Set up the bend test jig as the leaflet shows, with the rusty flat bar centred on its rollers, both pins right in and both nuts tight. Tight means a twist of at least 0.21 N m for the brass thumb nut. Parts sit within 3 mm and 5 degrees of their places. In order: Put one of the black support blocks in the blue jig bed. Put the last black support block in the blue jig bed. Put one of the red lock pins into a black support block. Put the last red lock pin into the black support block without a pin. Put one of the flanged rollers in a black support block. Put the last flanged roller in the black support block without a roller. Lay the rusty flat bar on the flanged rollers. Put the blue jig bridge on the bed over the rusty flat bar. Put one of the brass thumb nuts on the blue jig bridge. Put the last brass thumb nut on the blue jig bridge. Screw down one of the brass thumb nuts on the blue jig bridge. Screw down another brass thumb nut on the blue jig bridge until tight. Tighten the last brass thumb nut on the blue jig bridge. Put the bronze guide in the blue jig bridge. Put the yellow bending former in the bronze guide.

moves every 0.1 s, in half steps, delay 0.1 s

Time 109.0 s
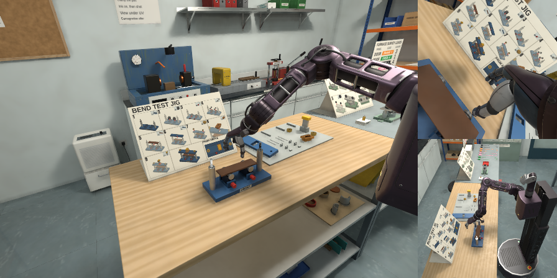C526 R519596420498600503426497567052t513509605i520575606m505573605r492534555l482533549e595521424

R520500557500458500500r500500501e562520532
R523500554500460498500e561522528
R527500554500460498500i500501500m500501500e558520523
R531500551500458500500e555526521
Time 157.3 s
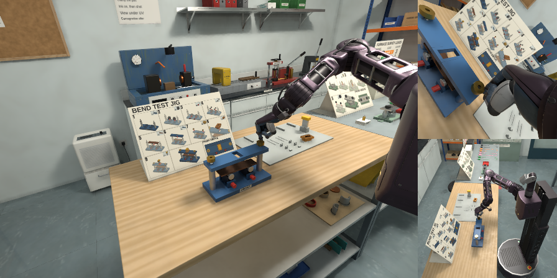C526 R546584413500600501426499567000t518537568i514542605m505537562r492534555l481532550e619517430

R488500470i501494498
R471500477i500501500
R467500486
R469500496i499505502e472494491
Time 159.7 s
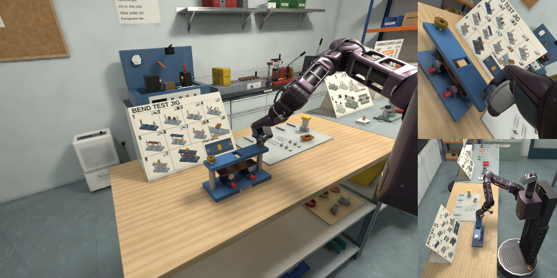C526 R538584408500600501426500567000t518536568i515537603m505537562r492534555l481532550e609517428

R515500522
R533498510i500499500
R535498503i500501500
R533500499i500497499e532494506
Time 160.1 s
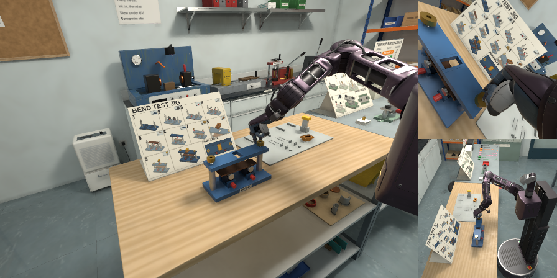C526 R540584413500600501426499567000t518537568i514546606m505537562r492534555l481532550e614518429

R532500496i500495499
R530500486i501493498
R525500474
R510500467i501493498
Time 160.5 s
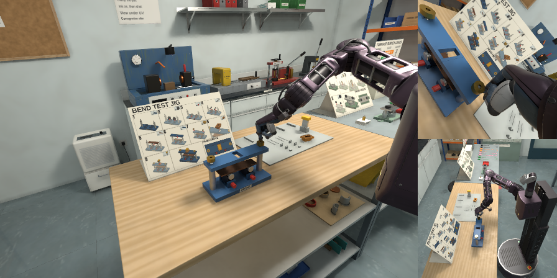C526 R546585413500600501426499567000t518537568i514544606m505537562r492534555l481532550e618517430

R488498470i500497499
R473500479i500501500
R467500486
R466500495i500502501
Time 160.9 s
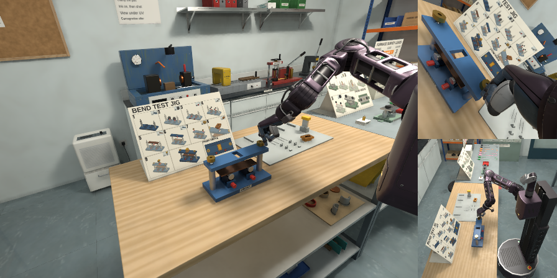C526 R544585408500600501426500567000t518536568i515536603m505537562r492534555l481532550e613517429

R466500503
R467500517
R467500529i499506502e494500499
R486500531i499507502e506498501
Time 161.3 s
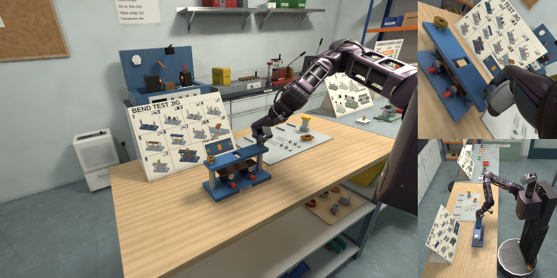C526 R538585409500600501426500567000t518536568i516535603m505537562r492534555l481532550e609517428

R513500522i498506502
R533498512i499503501
R536498505i499503501
R529500502
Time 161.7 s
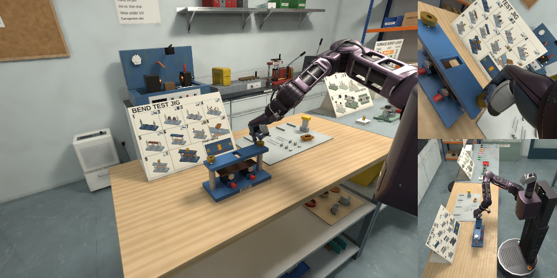C526 R540585413500600501426500567000t518537568i514545606m505537562r492534555l481532550e614517429

R518500498i501494498
Ri501493498
Ri501492498
Ri501491497
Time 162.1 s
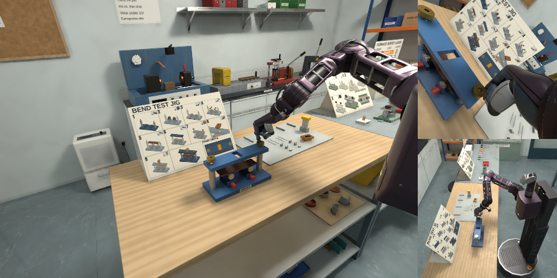C526 R543585414500600501426500567000t518537568i513546606m505537562r492534555l481532550e616518430

hold
R511498492i501493498
R520498486i501492497
R525498474
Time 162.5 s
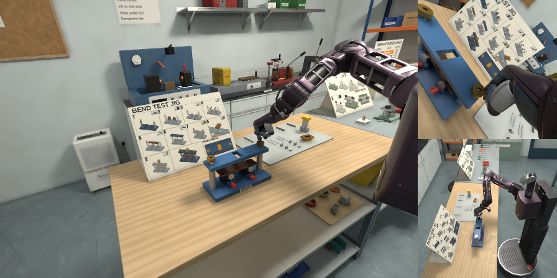C526 R544585414500600501426500567000t518537568i514543605m505537562r492534555l481532550e617518430

R522498467i501492497
R499498467i501494498
R479500476i500499500
R468500484i499504502e463492491
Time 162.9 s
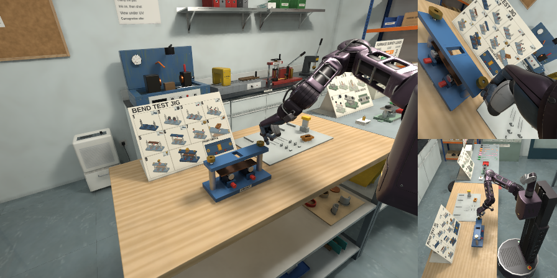C526 R546585409500600501426499567000t518537568i515536603m505537562r492534555l481532550e615517429

R467500490i500503501
R467500499i499503501
R465500509i499504502
R468500523i499505502
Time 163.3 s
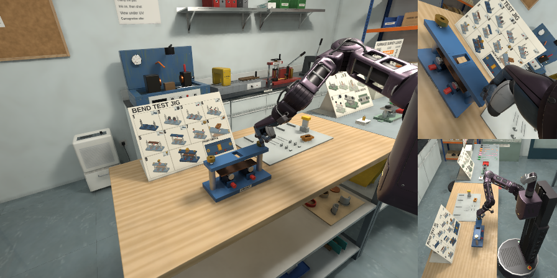C526 R540585407500600500426500567000t518536568i516534602m505537562r492534555l481532550e609517428

R474500534i499507502
R500500529i499507503
R524500518i499506502
R536498507i499503501
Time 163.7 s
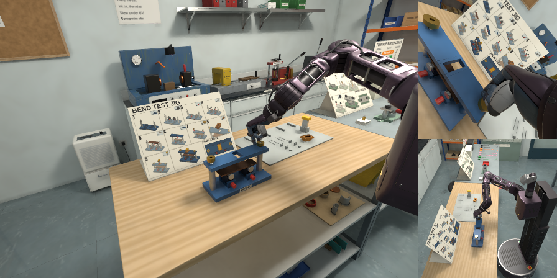C526 R537585413500600500426500567000t518537568i515540605m505537562r492534555l481532550e612518429

R535500503
R532500498i501495499e529496504
R531500490i501493498e523494501
R526500478i501493498
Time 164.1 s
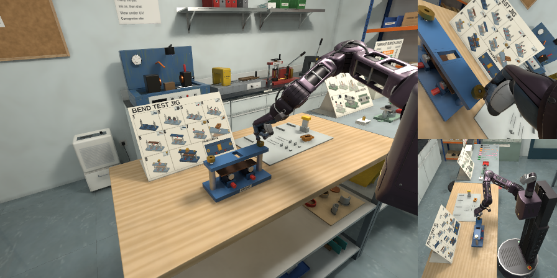C526 R544585414500600501426499567000t518537568i514546606m505537562r492534555l481532550e617518430

R520500469i501492498
R501500467i501492498
R480500471
R468500482i500501500
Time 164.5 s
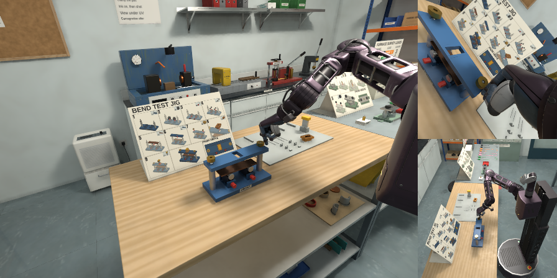C526 R546585409500600501426499567000t518537568i515538604m505537562r492534555l481532550e615517429

R465500491i500503501
R467500501i499505502
R467500509i499507503
R468500521i498508503
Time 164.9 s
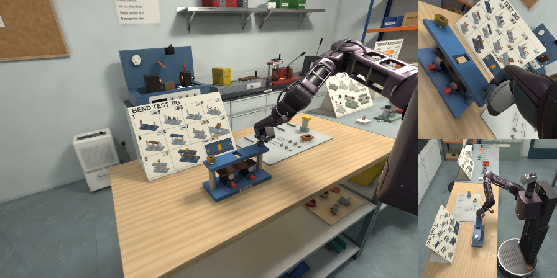C526 R540585407500600501426500567000t518537568i516533601m505537562r492534555l481532550e610517428

R472500532i498509504e496500499
R498502529i498510504e513500503
R524500518e532498508
R538498507i500501500e538500508
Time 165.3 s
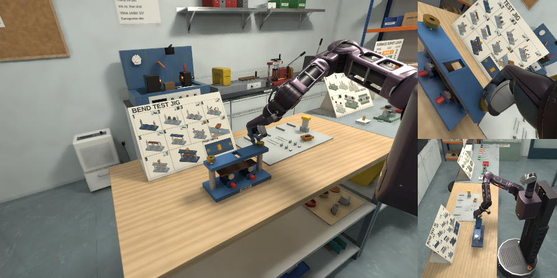C526 R537585413500600500426500567000t518537568i514542605m505537562r492534555l481532550e611518429

R533498501i500498499
R520500500i501494498
Ri501491498
Ri502489497
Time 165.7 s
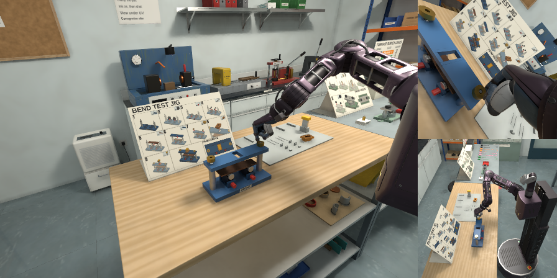C526 R543585414500600501426499567000t518537568i513547606m505537562r492534555l481532550e616518430

R501498494i502489497
Ri502491497
hold
hold
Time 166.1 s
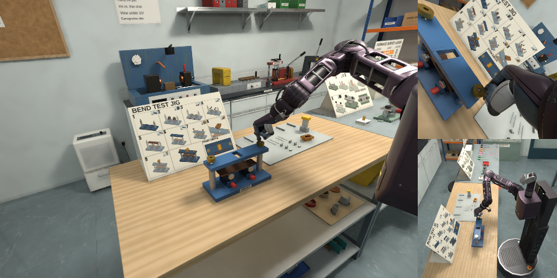C526 R543585414500600501426499567000t518537568i514544606m505537562r492534555l481532550e616518430

R510498490i501490497
R520498486i501489496
R526498476
R520498467i501491497
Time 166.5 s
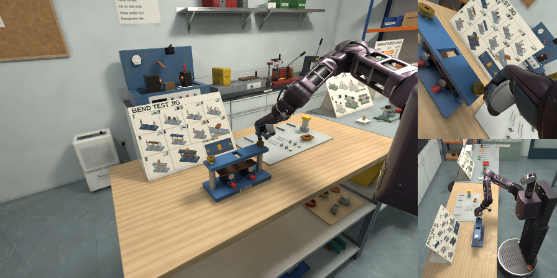C526 R545585413500600501426499567000t518537568i514542605m505537562r492534555l481532550e618518430

R499500467i501492497
R478500474i499503501
R468500484i500502501
R467500490
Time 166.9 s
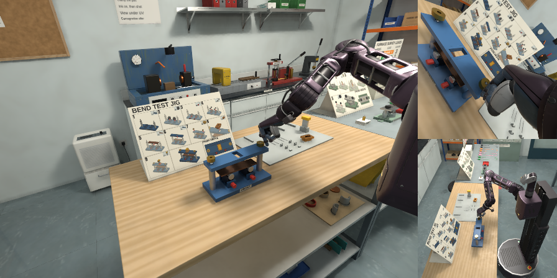C526 R545585408500600501426500567000t518536568i515536603m505537562r492534555l481532550e613518429

R467500499e474496493
R467500509i499504502e480496494
R468500523i499506502e489500498
R474500532e498506502
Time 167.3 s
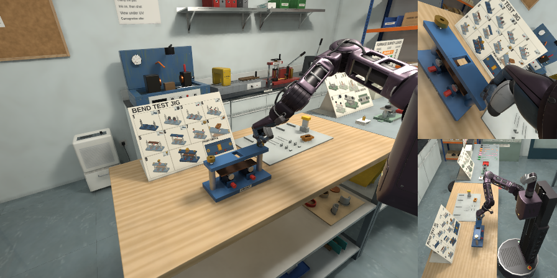C526 R538585408500600501426500567000t518536568i516534602m505537562r492534555l481532550e609517428

R500500529i499506502e515504505
R526500515i499506502e532498508
R536498507i499502501
R538500507i499501500
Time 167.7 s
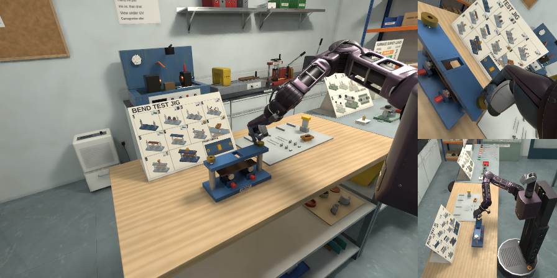C526 R539585413500600500426500567000t518537568i514544606m505537562r492534555l481532550e613517429

R535500509i500498499
R527500513i500497499
R516498509i500496499
Ri501496499
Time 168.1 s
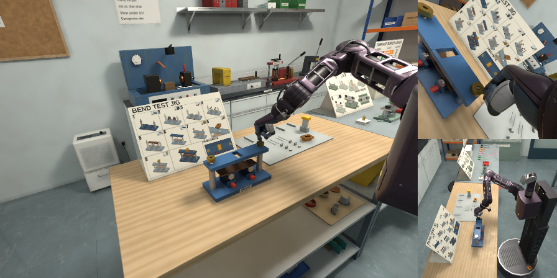C526 R545585415500600501426499567000t518537568i514544605m505537562r492534555l481532550e619518430

hold
Ri500498499
hold
R497488496
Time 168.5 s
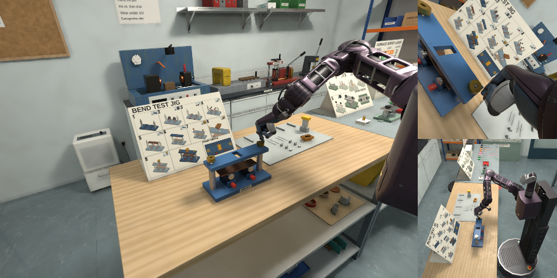C526 R545585416500600501426500567000t518537568i515540604m505537562r492534555l481532550e619518430

R495470495
R481458486500496500500
R459458470500488500500
R433466452500482500500e441474479
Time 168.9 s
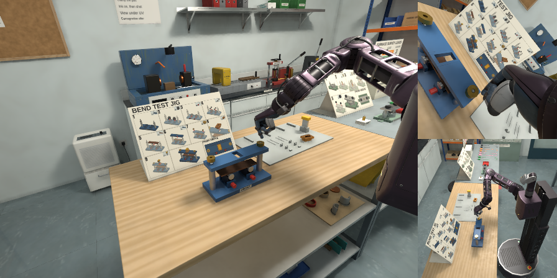C526 R541578413500600500424500565000t518537568i514540604m505537562r492534555l481532550e617514429

R415478442500478500500e421478473
R405486436500478500500e412488469
R405492434500476500500e412500467
R405498434500476502500e413506463
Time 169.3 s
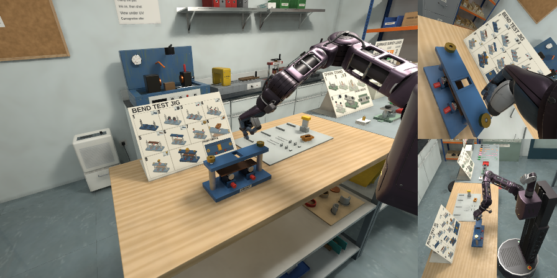C526 R524575402501600501415500552000t518537568i514540604m505537562r492534555l481532550e600512423

R405502436498476502500e416512460
R412512440498478502500e423520461
R424522448500482500500
R447532462500488502500
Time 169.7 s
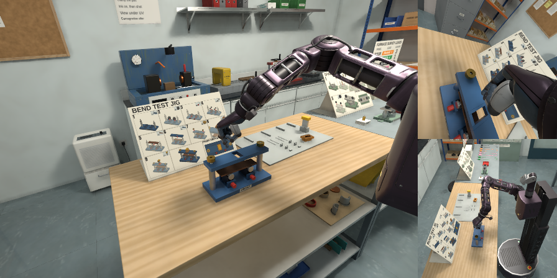C526 R507577390501600500408501539000t518537568i514540604m505537562r492534555l481532550e584515415

R473538479
R493534493
hold
hold
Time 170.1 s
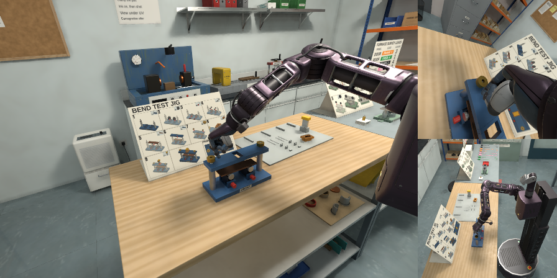C526 R503583388500600500407500537000t518537568i514540604m505537562r492534555l481532550e580519414

hold
R489500486
R479500476500500498500
R472500471
R469498476i499504502
